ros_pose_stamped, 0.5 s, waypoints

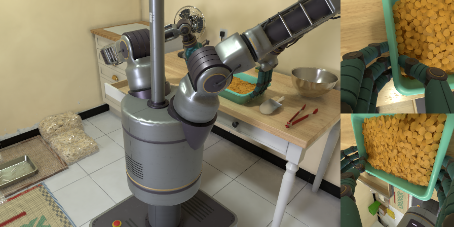R 645 40 909, 4 60 -80, -2 -80 -60, 202, tips 0 -118 231, 37 121 232, 0 120 232, -37 119 232. L 636 340 832, 42 -10 -90, -19 -98 2, 0, tips 0 15 230, 37 -26 238, 0 -10 235, -37 -3 233. Camera -660 -755 1491, 59 64 -49, 74 -68 0
right_pose: {position: {x: 0.6445, y: 0.0395, z: 0.9091}, orientation: {x: -0.948, y: 0.016, z: -0.017, w: 0.316}}
right_gripper: {position: 0.2017}
right_thumb: {thumb_x: 0.0000, thumb_y: -0.1179, thumb_z: 0.2314}
right_index: {index_x: 0.0368, index_y: 0.1207, index_z: 0.2320}
right_middle: {middle_x: 0.0000, middle_y: 0.1196, middle_z: 0.2317}
right_ring: {ring_x: -0.0368, ring_y: 0.1188, ring_z: 0.2320}
left_pose: {position: {x: 0.6360, y: 0.3403, z: 0.8316}, orientation: {x: 0.971, y: -0.092, z: 0.220, w: 0.031}}
left_gripper: {position: 0.0000}
left_thumb: {thumb_x: 0.0000, thumb_y: 0.0153, thumb_z: 0.2296}
left_index: {index_x: 0.0368, index_y: -0.0257, index_z: 0.2381}
left_middle: {middle_x: 0.0000, middle_y: -0.0097, middle_z: 0.2348}
left_ring: {ring_x: -0.0368, ring_y: -0.0033, ring_z: 0.2331}

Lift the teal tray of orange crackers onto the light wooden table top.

right_pose: {position: {x: 0.6438, y: 0.0305, z: 0.9088}, orientation: {x: -0.943, y: 0.015, z: -0.017, w: 0.331}}
right_thumb: {thumb_x: 0.0000, thumb_y: -0.1180, thumb_z: 0.2312}
right_index: {index_x: 0.0369, index_y: 0.1207, index_z: 0.2325}
right_middle: {middle_x: 0.0000, middle_y: 0.1195, middle_z: 0.2321}
right_ring: {ring_x: -0.0369, ring_y: 0.1188, ring_z: 0.2324}
left_pose: {position: {x: 0.6379, y: 0.3415, z: 0.8298}, orientation: {x: 0.970, y: -0.093, z: 0.224, w: 0.028}}
left_gripper: {position: 0.0146}
left_thumb: {thumb_x: 0.0000, thumb_y: 0.0335, thumb_z: 0.2306}
left_index: {index_x: 0.0369, index_y: -0.0347, index_z: 0.2361}
left_middle: {middle_x: 0.0000, middle_y: -0.0255, middle_z: 0.2348}
left_ring: {ring_x: -0.0369, ring_y: -0.0312, ring_z: 0.2360}
